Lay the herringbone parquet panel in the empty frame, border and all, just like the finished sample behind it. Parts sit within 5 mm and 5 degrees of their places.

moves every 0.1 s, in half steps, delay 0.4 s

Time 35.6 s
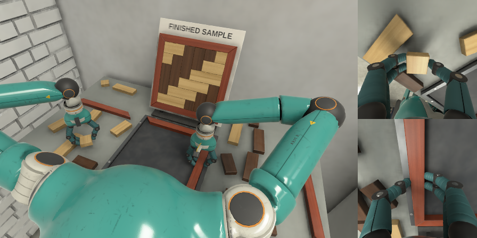C542 R525667373500600496407501536026t500479645i512521647m488521647e593588354 L409661397500600499592501540039t500529645i512472646m488472646e351594353

R500480500
R500480500t500499500
R499484502t500499500
R500490500
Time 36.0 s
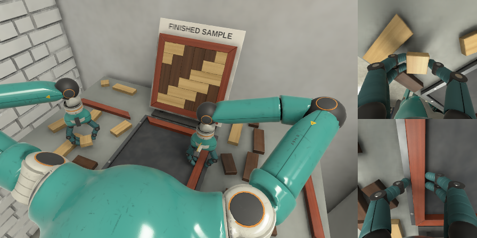C542 R525666373500600496407502536033t500475645i512525647m488525647e594588354 L409661397500600499592501540039t500529645i512472646m488472646e351594353

R500496500
hold
hold
R506492502t500492500i500508500m500508500 L504492501
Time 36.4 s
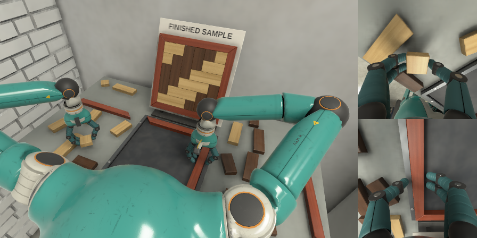C542 R525662373500600496407502536036t500473645i512526647m488526647e594586353 L409661397500600499592501540039t500529645i512472646m488472646e351594353

R519484505 L514484501500498500500
R545478511502498501500e528488460 L541474500500492500500
R573480519503494500500 L571470502500484500500
R602488527503494500500 L601480503500478500500
R621498533501494498500t500499500m500501500 L624492507498474499500
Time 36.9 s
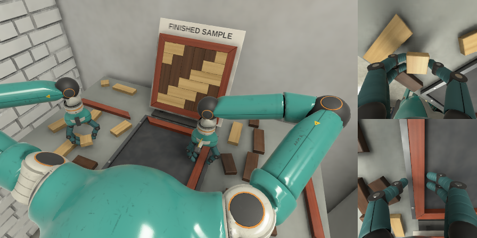C542 R526661374500600496407502536043t500470645i512529647m488529647e594586352 L410660397500600499592500540039t500529645i512472646m488472646e351594353

R628500533501492498500 L635498506498472499500
R631500533504492498500 L640498504498470499500e614540613
R631500533504492498500 L640498504500470500500e627524597
R631500533504492498500 L642500504500470500500e630516582
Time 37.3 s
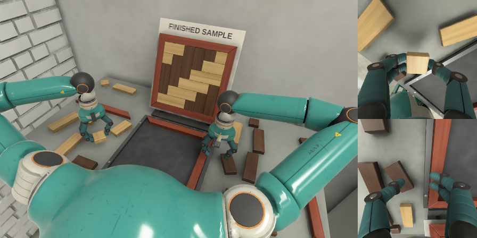C542 R543657378500600498405500533052t500465645i512534647m488534647e603586341 L427656398500600499586500551039t500529645i512472646m488472646e357601366

R630500535501492498500 L640502504498470499500
R630500535501492498500 L638500503498470499500
R630500535501492498500e503502490 L641500502501470498500
R631500533500492497500 L642500504501470498500
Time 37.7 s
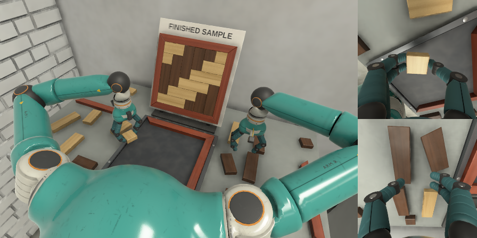C542 R571657386500600499404500527053t500465645i512534647m488534647e611589326 L457655399501600498573500569039t500529645i512472646m488472646e380611391

R630500535500492497500 L640500504501472498500
R627500535501492498500 L634502504501472498500
R627500535501492498500 L617508503501476498500
R624500532500492497500 L594514503501480498500
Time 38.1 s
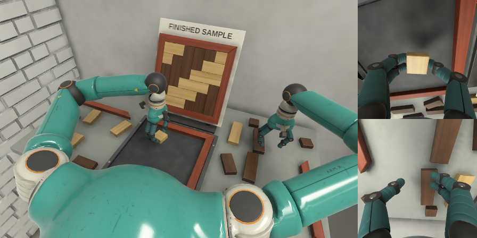C542 R599657393500600500402500522053t500465645i512534647m488534647e614591320 L488655400502600498555501583039t500529645i512472646m488472646e410612402

R608504530500492497500 L560518503501486498500
R585508526 L530516504
R553512518501496498500 L512510502
R525514510
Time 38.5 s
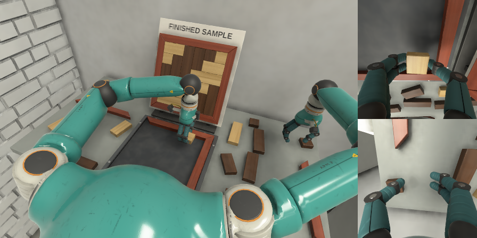C542 R627657400499600500401499516053t500465645i512534647m488534647e613594326 L514656401502600499539501592039t500529645i512472646m488472646e438611402

R508510506 L498500499
hold
hold
hold
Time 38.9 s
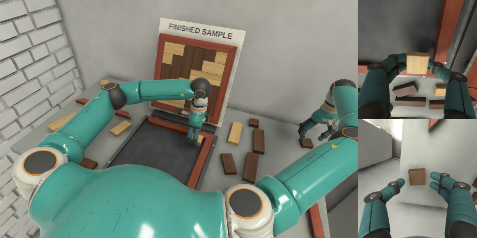C542 R643659405499600500401499512053t500465645i512534647m488534647e609599338 L521659401502600499534500594039t500529645i512472646m488472646e446612400

R500500500
hold
hold
hold
